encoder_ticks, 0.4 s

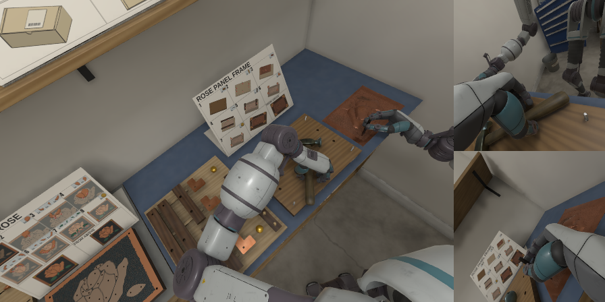R joints 6 32 -2 110 115 -26 6, 585 -202 883, 26 97 0, 96 -26 -4, 4, tips 22 46 153, 29 70 155, 6 70 154. L joints 47 43 -42 120 84 -84 -58, 461 89 848, -1 -3 -100, 38 93 -4, 40, tips 21 -28 153, 30 -88 155, 6 -88 155. Torso joints 491. Base. Camera 186 352 1607, 54 1 -84, -24 -96 -16
2113,2408,2023,3301,3361,1755,2112,4,22,46,153,29,70,155,6,70,154,2582,2535,1574,3410,2999,1094,1391,40,21,-28,153,30,-88,155,6,-88,155,491,0,0,2048

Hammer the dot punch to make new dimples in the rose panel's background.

2114,2408,2023,3300,3361,1754,2112,0,22,60,148,29,61,152,6,64,151,2610,2508,1566,3371,3001,1081,1382,37,21,-30,153,30,-86,155,6,-86,155,491,0,0,2048
